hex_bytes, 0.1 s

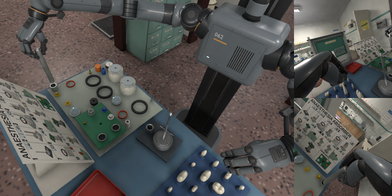R -399 501 613, 0 100 0, -62 0 -78, 13, tips 17 31 123, 25 62 124, 6 59 125, -14 43 56. L 260 487 202, -55 82 15, 77 44 46, 0, tips 16 -38 123, 24 -49 124, 6 -50 124, -13 -51 121. Base. Camera 723, 6 77 63, 100 -7 0

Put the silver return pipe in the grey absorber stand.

8227FA7FA800800800FFF800800800800800800800800800800800800800800800800800800FFF800800800800800800800800800800800800800800800
